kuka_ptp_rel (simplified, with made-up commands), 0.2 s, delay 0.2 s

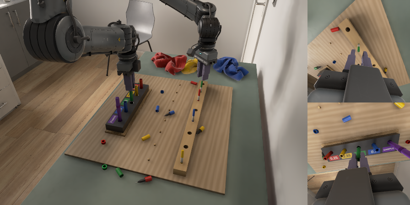R joints 3 25 -88 101 -14 -76 102, 62 -19 924, 1 1 -100, 0 -100 -1, 12. L joints -3 15 -24 88 -48 -73 117, 327 156 920, 0 0 -100, 71 -71 0, 22. Torso joints 725. Base. Camera 397 -755 1426, -25 77 -59, 95 30 -1

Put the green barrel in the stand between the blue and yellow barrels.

R: PTP_REL {A1 0.45, A2 -0.85, A3 -0.83, A4 -2.85, A5 0.96, A6 2.01, A7 -0.28}
R: GRIP(0.0)
L: PTP_REL {A1 0.74, A2 0.47, A3 -1.71, A4 -1.93, A5 2.17, A6 1.88, A7 -0.85}
